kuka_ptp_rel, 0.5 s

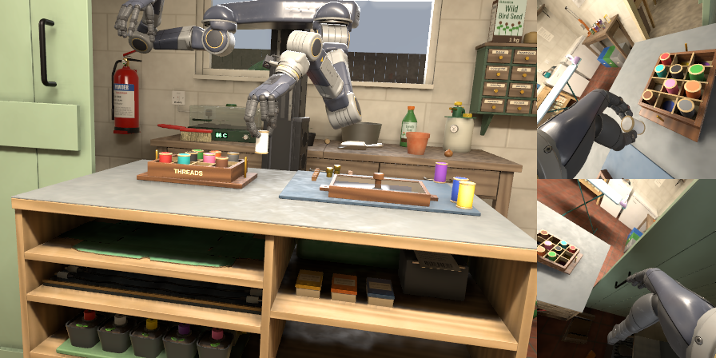R joints 79 94 -47 113 89 -97 34, 405 -311 1279, 0 0 -100, 100 0 0, 96, tips 15 -12 123, 21 106 124, 4 106 125, -13 107 122, -28 104 102. L joints 25 45 -32 80 35 -83 -14, 603 185 1033, 0 1 -100, -89 45 1, 25, tips 15 -26 124, 24 -66 125, 7 -67 125, -10 -42 56, -22 -42 51. Torso joints 687. Base. Camera 1576 576 1115, -92 -35 -18, -36 93 5

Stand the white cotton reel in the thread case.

R: PTP_REL {A1 0.03, A2 0.05, A3 0.11, A4 0.01, A5 0.09, A6 -0.06, A7 0.02}
L: PTP_REL {A1 -13.59, A2 7.83, A3 -2.81, A4 -14.03, A5 1.55, A6 7.68, A7 3.07}
L: GRIP(10.3)
